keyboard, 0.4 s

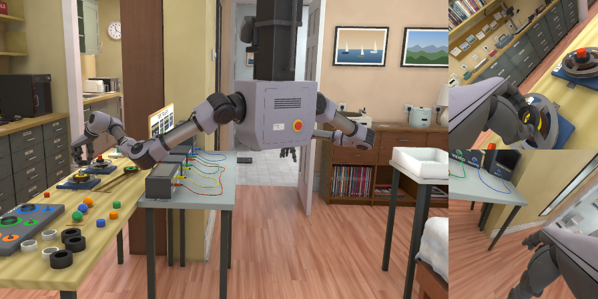R 368 503 2076, 0 100 0, -45 0 89, 96, tips 15 -12 123, 26 105 124, 5 106 125, -16 106 122, -40 102 103. L -629 442 1690, 0 100 1, 94 0 -33, 30, tips 15 -24 124, 23 -70 125, 5 -69 125, -12 -42 56, -28 -39 51. Base. Camera 555, 0 22 98, 100 -2 0

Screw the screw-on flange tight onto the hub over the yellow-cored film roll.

L> a12 f4 s5 k1 q6 x14
